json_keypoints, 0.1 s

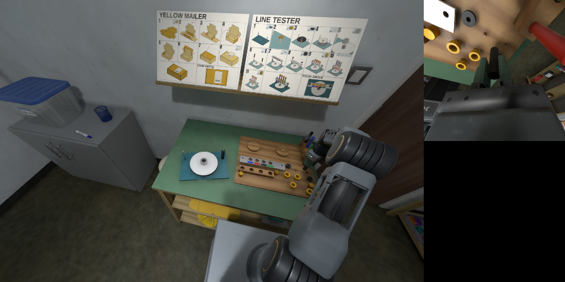R 557 -223 110, 0 1 -100, 59 -81 -1, 19. Base. Camera 16 184 774, 65 15 -74, 22 -98 0
{"arm": {"points": [557.6, -223.3, 230.4, 545.5, -207.0, 110.5, 568.5, -238.4, 110.3]}, "base": [0.0, 0.0, 0.000]}

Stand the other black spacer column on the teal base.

{"arm": {"points": [543.3, -172.5, 238.3, 533.9, -160.0, 118.5, 550.9, -183.3, 118.2]}, "base": [0.2, 0.0, 0.000]}
